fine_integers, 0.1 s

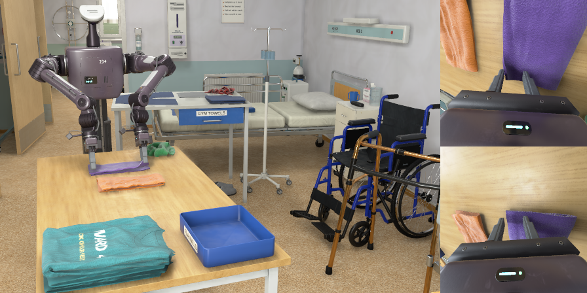R 663 -96 875, 37 0 -93, -93 0 -37, 40. L 650 133 874, 37 0 -93, -93 0 -37, 40. Base. Camera 2743 -273 1530, -90 33 -27, 35 94 0
66256,-9627,87458,-20144,20126,-3884,3973,65045,13258,87421,-20141,20113,-3906,3990,0,0,0

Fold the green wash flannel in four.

66496,-9561,88057,-20143,20127,-3884,3973,65278,13294,88117,-20141,20113,-3906,3990,0,2,1
